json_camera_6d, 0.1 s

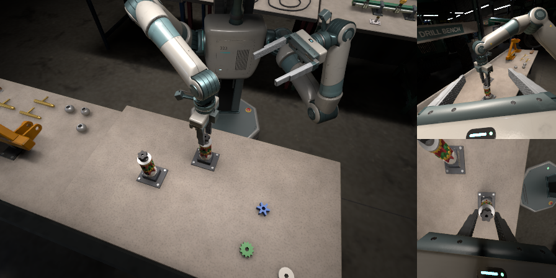R -13 -9 834, -1 56 83, 44 -74 50, 48. L 190 -231 701, -90 44 1, -37 -78 51, 128. Base. Camera 872, 0 -56 -83
{"right": {"position": [-0.013, -0.009, 0.834], "rotation": [-0.896, -0.371, 0.243, 0.443, -0.742, 0.503], "gripper": 0.048}, "left": {"position": [0.190, -0.231, 0.701], "rotation": [-0.232, -0.450, -0.862, -0.373, -0.777, 0.506], "gripper": 0.128}, "base": [0.000, 0.000, 0.000]}

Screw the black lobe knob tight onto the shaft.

{"right": {"position": [-0.013, -0.009, 0.834], "rotation": [-0.918, -0.332, 0.216, 0.396, -0.761, 0.514], "gripper": 0.048}, "left": {"position": [0.190, -0.231, 0.701], "rotation": [-0.232, -0.451, -0.862, -0.373, -0.777, 0.507], "gripper": 0.128}, "base": [0.000, 0.000, 0.000]}
